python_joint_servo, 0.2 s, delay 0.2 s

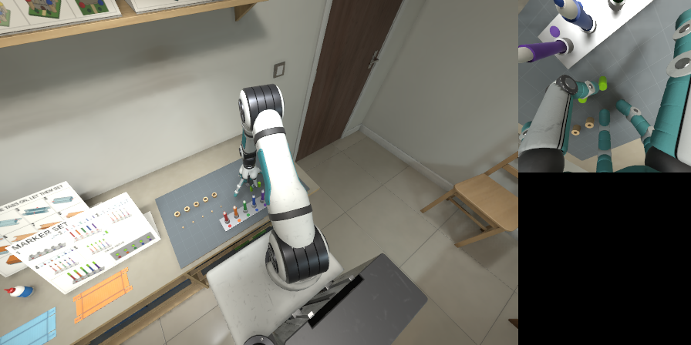R joints 17 53 103 1 24 -18, 540 -146 102, -1 1 -100, 100 0 -1, 37, tips 0 -27 146, 112 -36 129, 15 22 146, -16 21 146, -112 -37 129. Torso joints 862. Base. Camera 6 145 1000, 50 -33 -80, -55 -84 0
arm.servo_j([0.299, 0.926, 1.806, 0.012, 0.419, -0.310])
arm.gripper.move(0.037)
arm.move_thumb(0.000, -0.027, 0.146)
arm.move_index(0.112, -0.036, 0.129)
arm.move_middle(0.015, 0.022, 0.146)
arm.move_ring(-0.016, 0.021, 0.146)
arm.move_little(-0.112, -0.037, 0.129)
torso.move(0.862)
base.move(0.000, 0.000, 0.000)

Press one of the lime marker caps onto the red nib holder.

arm.servo_j([0.309, 1.015, 1.751, 0.003, 0.378, -0.311])
arm.gripper.move(0.038)
arm.move_index(0.113, -0.036, 0.129)
arm.move_middle(0.016, 0.021, 0.145)
arm.move_ring(-0.016, 0.022, 0.146)
arm.move_little(-0.112, -0.036, 0.130)
